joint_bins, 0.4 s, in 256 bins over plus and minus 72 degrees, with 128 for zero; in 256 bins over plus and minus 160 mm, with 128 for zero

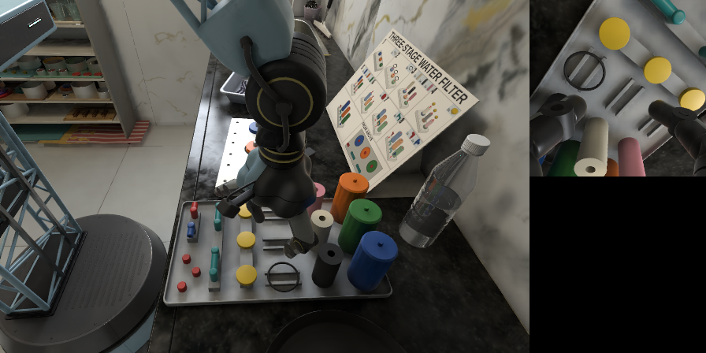R joints 41 51 18 97 -20 36 -137, 678 -323 101, 1 4 -100, -55 83 3, 63, tips 0 -44 176, 30 125 157, 0 42 178, -30 125 157. Torso joints 626. Base. Camera 618 -618 516, 9 72 -69, 99 -10 3

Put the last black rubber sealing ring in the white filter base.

130 138 129 117 122 132 114 106 128 128 128 128 128 128 128 128 128 128 128 128 128 128 128 128
